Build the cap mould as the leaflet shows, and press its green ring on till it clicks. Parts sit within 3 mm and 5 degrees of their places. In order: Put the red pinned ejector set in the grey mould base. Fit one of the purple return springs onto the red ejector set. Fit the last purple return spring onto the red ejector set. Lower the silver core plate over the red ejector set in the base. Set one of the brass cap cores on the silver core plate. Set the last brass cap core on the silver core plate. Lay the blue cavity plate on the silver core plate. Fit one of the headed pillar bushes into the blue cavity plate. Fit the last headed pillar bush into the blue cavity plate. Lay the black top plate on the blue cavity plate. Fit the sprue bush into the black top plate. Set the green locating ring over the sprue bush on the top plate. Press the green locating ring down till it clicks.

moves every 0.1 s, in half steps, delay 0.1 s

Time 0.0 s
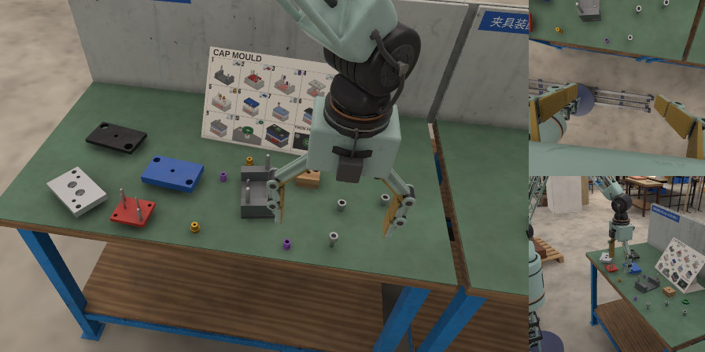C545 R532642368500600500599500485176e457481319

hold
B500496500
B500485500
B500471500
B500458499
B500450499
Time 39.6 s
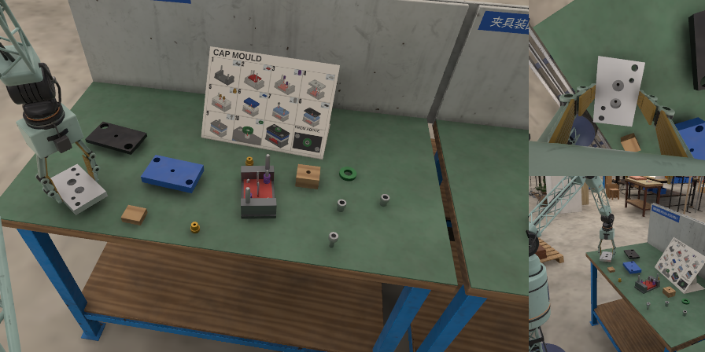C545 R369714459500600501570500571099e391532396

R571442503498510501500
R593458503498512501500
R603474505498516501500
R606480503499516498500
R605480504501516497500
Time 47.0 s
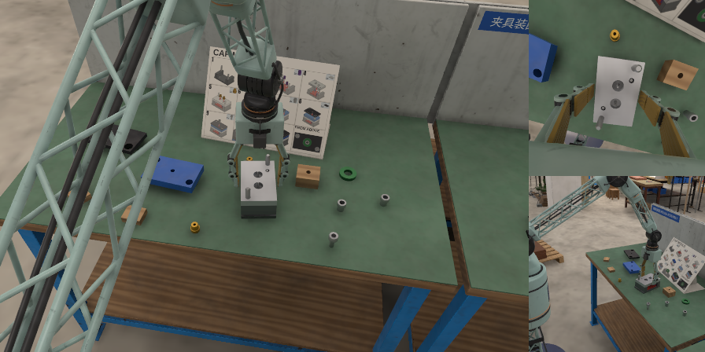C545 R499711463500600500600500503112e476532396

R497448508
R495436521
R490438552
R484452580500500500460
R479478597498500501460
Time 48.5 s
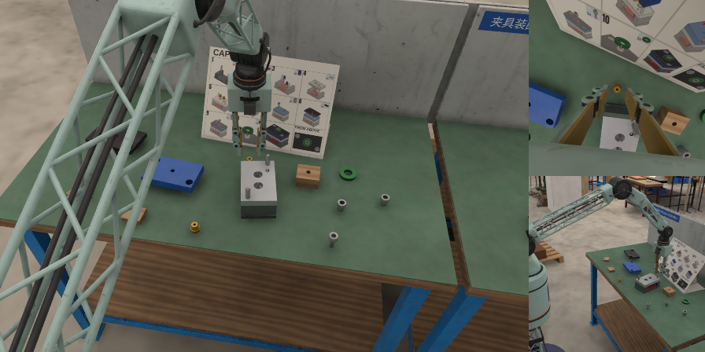C545 R491713497500600499600500504044e470553410

hold
R500500500
R500502500
hold
hold
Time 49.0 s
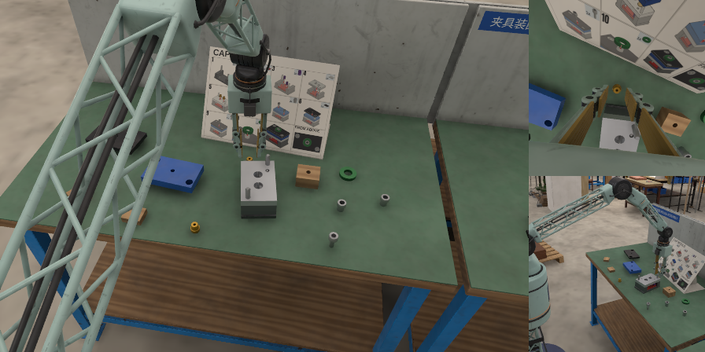C545 R491714497500600500600500504044e470553410

R500512500
R500526500
R500534500
R500530500502500499500
R500520500
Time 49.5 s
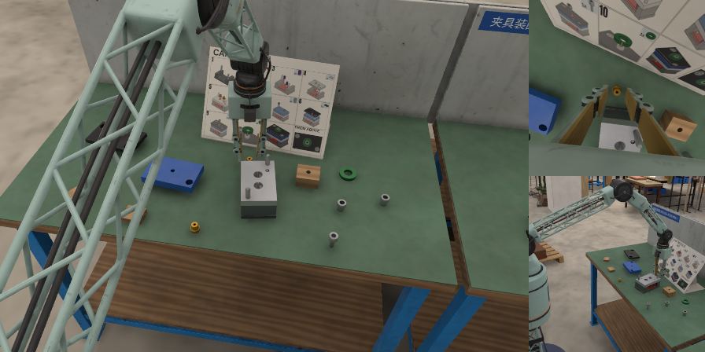C545 R491720497500600500600500504044e470557412

R500512500
hold
hold
R500500500500500500472
hold
hold
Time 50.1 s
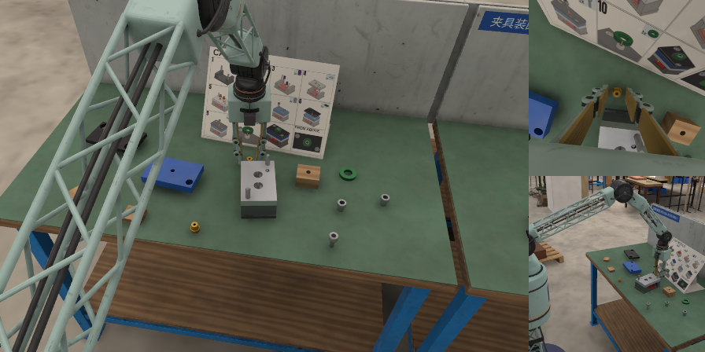C545 R491721497500600500600500504043e470558412

hold
hold
hold
hold
R500500500500500500494
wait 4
R500486500
R499466498
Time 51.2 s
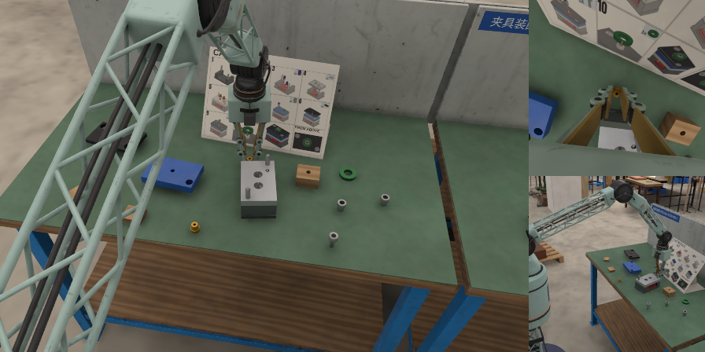C545 R491721497500600500600500504019e470557412

R502442495
R504424489
R505414473
R507412452
R514434428
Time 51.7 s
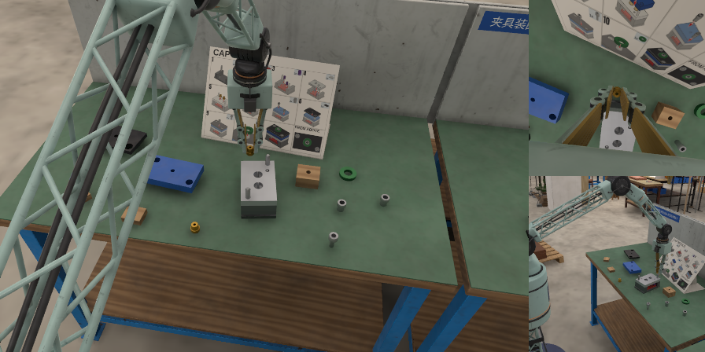C545 R492703493500600501600500504019e469539403

R517458409
R518482402
R519494403
R515502414
R514506428
